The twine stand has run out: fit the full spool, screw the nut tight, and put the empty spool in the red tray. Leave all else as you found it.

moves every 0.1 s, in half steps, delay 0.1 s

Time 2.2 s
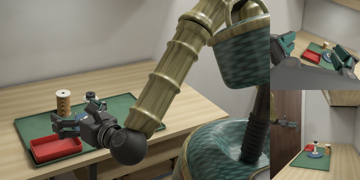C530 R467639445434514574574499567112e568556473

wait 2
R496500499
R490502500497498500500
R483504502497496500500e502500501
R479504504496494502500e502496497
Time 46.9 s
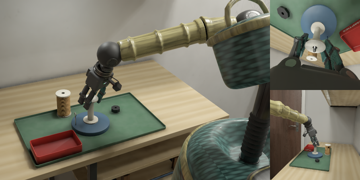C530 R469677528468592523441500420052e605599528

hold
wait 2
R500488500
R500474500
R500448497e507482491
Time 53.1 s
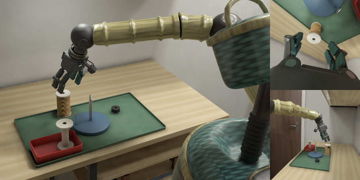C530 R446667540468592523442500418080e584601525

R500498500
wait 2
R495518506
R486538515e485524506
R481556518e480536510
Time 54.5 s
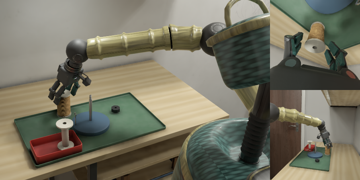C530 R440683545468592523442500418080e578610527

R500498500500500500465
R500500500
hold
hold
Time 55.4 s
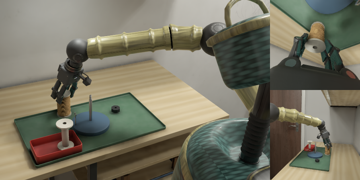C530 R440682545467592523442500418053e578610527

R500418497e504470488
R501404498500502500500e505464484
R503398500e505460481
R511398493e511458483
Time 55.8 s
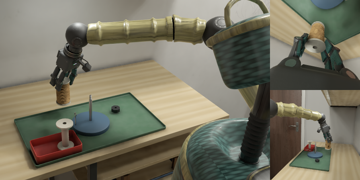C530 R440665545468592523442500419053e579603524

R522404484e522454484
R544418473502502501500e544452489
R564438463e562456495
R580464456e577462499
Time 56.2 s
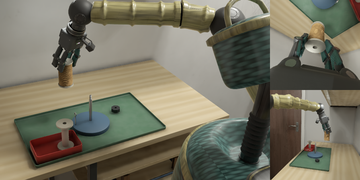C530 R446645541467592524441500419053e585593521

R585488452498502499500e582470502
R578506454e575480505
R568514461e563488503
R544522476
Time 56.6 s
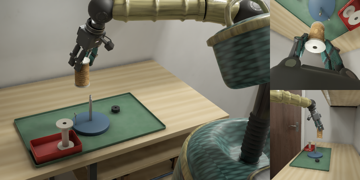C530 R463640532467591524440500420053e602586521

R521524489
R506520495
R501512498
R500504500
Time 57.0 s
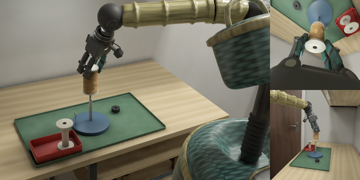C530 R469645528468592524440500420053e608586521

hold
hold
hold
R501508498
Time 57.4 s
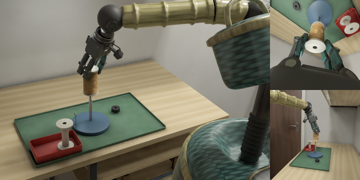C530 R469646528468592524440500420053e608586521

R501520498
R500522500e499510507
R500516500e497510508
R500508500
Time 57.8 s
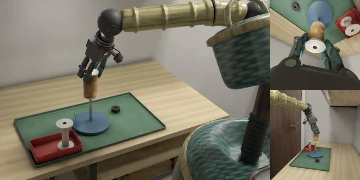C530 R469649528468592524440500420053e608587522

hold
hold
R500512500
R500526500
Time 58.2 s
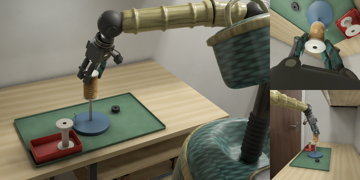C530 R469650528468592524440500420052e608588523

R500536497
R501542498e495518509
R500552500e495524514
R500564500e493526515
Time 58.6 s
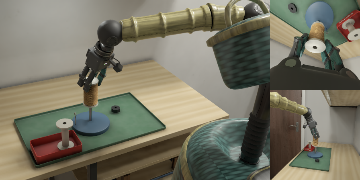C530 R469659528468592524440500420052e607590524

R500568500e492524514
R500560497e491522511
R501546498e494518508
R501530498e495512506
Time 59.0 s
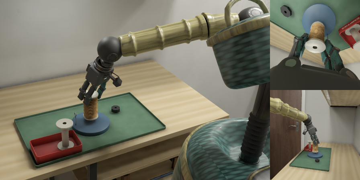C530 R469673528468592524440500420052e605596527

R501516498
R501510498
hold
R501502498
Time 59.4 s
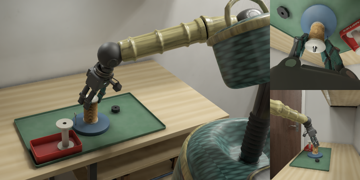C530 R469677528468592524440500420052e605597528

hold
hold
R501502498498500499527
hold
R500502500500500500500
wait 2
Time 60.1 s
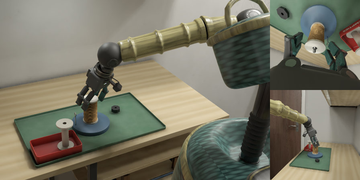C530 R469677528468592524440500420080e605597528

hold
R504488495
R510470490
R521446489502494497500e525478491
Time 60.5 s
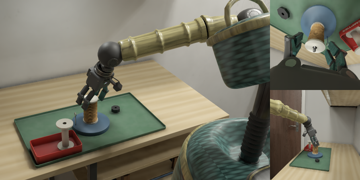C530 R470676528468592524440500420080e605597528

R533426493505482491500e536476490
R539434512505464484497e540490498
R541464542507446478500e534516511
R541490562508434473497e527534521
